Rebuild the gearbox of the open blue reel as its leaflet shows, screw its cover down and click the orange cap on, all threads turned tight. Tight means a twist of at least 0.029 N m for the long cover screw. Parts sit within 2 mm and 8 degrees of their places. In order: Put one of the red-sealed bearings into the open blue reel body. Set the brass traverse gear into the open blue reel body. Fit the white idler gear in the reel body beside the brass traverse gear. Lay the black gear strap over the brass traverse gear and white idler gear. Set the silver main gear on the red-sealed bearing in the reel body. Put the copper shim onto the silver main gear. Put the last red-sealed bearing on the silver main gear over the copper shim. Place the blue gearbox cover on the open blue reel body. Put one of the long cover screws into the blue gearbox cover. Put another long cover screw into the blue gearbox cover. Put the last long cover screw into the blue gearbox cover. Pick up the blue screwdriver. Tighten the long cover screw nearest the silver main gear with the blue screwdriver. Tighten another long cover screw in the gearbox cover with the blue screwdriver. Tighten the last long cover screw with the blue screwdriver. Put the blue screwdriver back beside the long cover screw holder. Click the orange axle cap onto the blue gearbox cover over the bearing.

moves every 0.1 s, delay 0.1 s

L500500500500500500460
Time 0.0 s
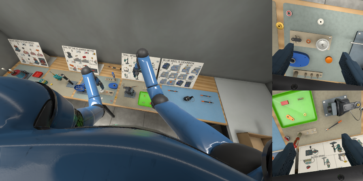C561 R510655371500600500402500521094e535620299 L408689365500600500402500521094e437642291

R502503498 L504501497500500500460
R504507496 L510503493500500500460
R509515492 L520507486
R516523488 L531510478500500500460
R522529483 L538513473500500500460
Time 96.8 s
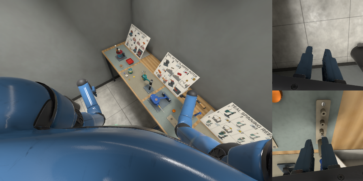C561 R628713314526593474569501572019e572644262 L398701347500600500405500469023e439646278

R508507497
hold
hold
hold
hold
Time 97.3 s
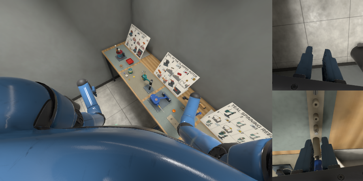C561 R633716312526593474570500571019e575643263 L398701347500600500405500469023e439646278

hold
R502505499
R503509498
R502512498
R501513498
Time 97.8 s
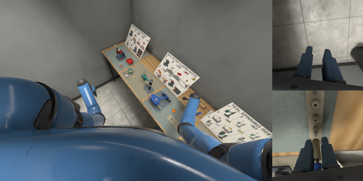C561 R634719312526593474570500571019e575643264 L398701347500600500405500469023e439646278

R501511499
R500508500
R500504500
hold
hold
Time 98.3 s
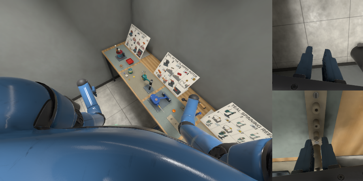C561 R634724311526593474570500571019e576642265 L398701347500600500405500469023e439646278

R500500500500501500488
hold
hold
hold
R500499500500499500497
hold
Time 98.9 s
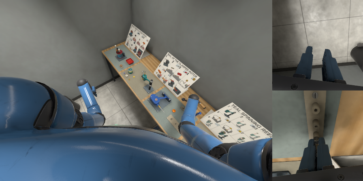C561 R634724312526593474571500571007e576642265 L398701347500600500405500469023e439646278

hold
hold
R500494499
R499488500
R497483501500498500500
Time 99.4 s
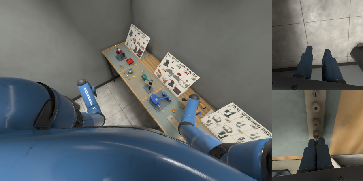C561 R634722311526593474570500571007e576642265 L398701347500600500405500469023e439646278

R493480502500494500500
R482477505500488500500
R471475508500484500500
R465476509500482500500
R463478510500481500500
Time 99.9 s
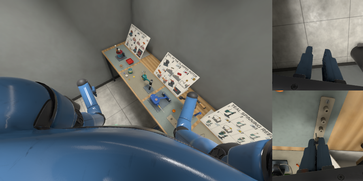C561 R625710314531593480555500584007e569646258 L398701347500600500405500469023e439646278

R462481511500481500500
R461482511500481500500
R461484510500481500500
R460485510499482500500
R459486510499482500500
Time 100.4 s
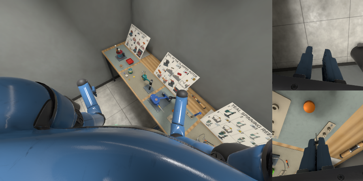C561 R603699320537593493521499598007e560648248 L398701347500600500405500469023e439646278

R458488510500481501500
R457491511500481501500
R457494511500482500500
R457497512500482500500
R457500512500481501500
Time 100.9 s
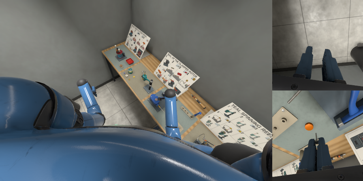C561 R579694326537593506485500599007e556649244 L398701347500600500405500469023e439646278

R457504512500481501500
R457508512500481500500
R459512512500482500500
R463515511500483501500
R474516508500487501500
